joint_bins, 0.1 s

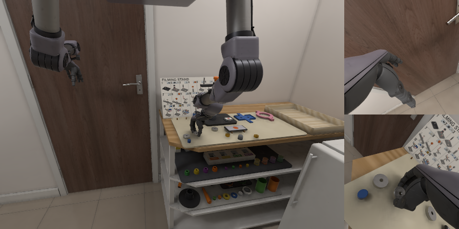R joints -24 1 88 20 -30 -28, 281 -250 28, 0 0 -100, 97 26 0, 33, tips 15 20 124, 22 68 125, 5 68 126, -11 40 61, -27 38 56. L joints 21 21 79 22 -64 -4, 592 425 272, 0 0 -100, -100 0 0, 96, tips 15 12 123, 26 -105 124, 5 -106 125, -16 -106 122, -40 -102 103. Torso joints 788. Base. Camera -480 37 471, 91 -17 -38, -19 -98 1

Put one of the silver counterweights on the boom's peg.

124 128 143 123 118 134 47 128 128 128 127 127 128 128 128 128 128 128 127 128 128 128 128 128 128 128 128 128 255 128 128 128 128 128 128 128 128 128 128 128 128 128 128 128 128 128 128 128
